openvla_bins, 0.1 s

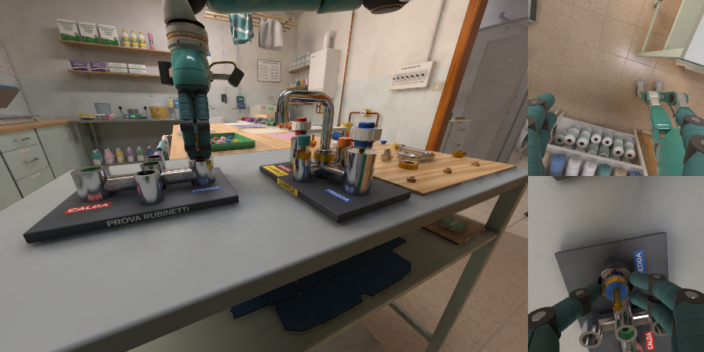R -116 -51 335, 0 95 31, 27 30 -91, 30, tips 0 -24 146, 12 23 147, -12 23 146. L -421 -42 -198, 0 94 34, 79 -21 58, 126, tips 0 75 145, 12 -74 147, -12 -74 147. Base. Head -38 20. Camera 1009, 0 -94 -34

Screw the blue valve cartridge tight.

128 128 128 129 88 113 59 128 128 128 128 128 128 128 128 128 128 128 128 128 128 128 255 128 128 128 128 128 128 128 128 128 128 128 128 128 128
